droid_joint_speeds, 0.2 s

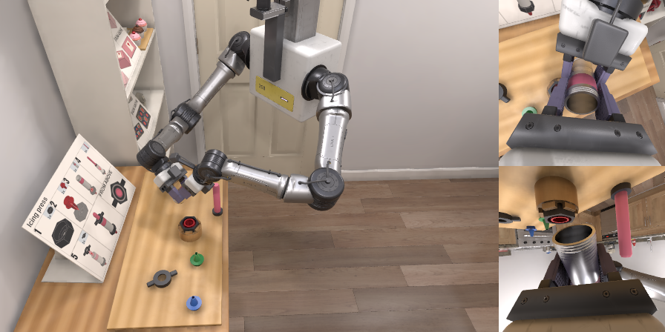R joints 50 5 -44 70 84 -79 -65, 567 83 145, -19 79 -58, -96 -27 -5, 45. L joints 65 40 -69 101 81 -63 166, 559 104 182, 19 -55 -81, -94 -35 2, 45. Torso joints 408. Base. Camera 991 884 1031, -50 -57 -65, -76 65 1

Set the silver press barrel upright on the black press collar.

[0.00, 0.00, 0.00, 0.00, 0.00, 0.00, 0.00, 0.38, 0.00, 0.00, 0.00, 0.00, 0.00, 0.00, 0.00, 0.62, 0.000, 0.000, 0.000, 0.00]
